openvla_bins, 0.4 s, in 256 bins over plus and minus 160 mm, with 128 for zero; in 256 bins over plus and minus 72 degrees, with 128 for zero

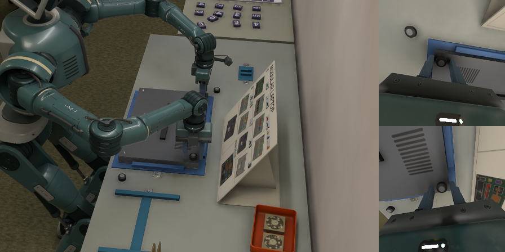R 13 92 1719, -2 77 64, 100 5 -3, 38. L 52 -126 1980, -2 76 64, -17 63 -75, 38. Base. Camera 1220, 2 -77 -64

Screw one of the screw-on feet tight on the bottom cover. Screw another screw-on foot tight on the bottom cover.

128 128 128 129 58 70 89 128 128 128 130 57 69 88 128 128 128
